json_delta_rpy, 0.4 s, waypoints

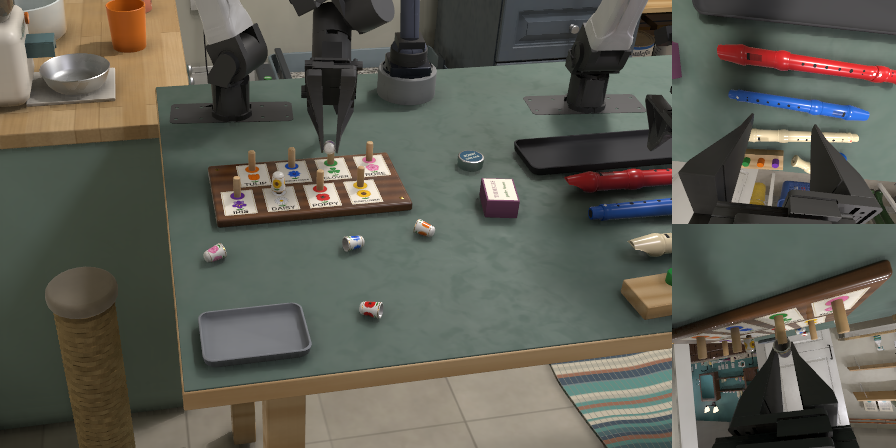R 272 -160 53, 83 -9 -56, 10 99 0, 18. L 396 295 112, -2 -4 -100, 1 100 -4, 75. Camera 1392 -286 678, -82 10 -56, 10 99 3

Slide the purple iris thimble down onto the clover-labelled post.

{"right": {"position": {"x": -7.6, "y": 1.9, "z": -3.6}, "rotation": {"roll": 0.2, "pitch": 0.8, "yaw": 0.4}, "grip": 0.23}, "left": {"position": {"x": 0.0, "y": -0.1, "z": 0.0}}}
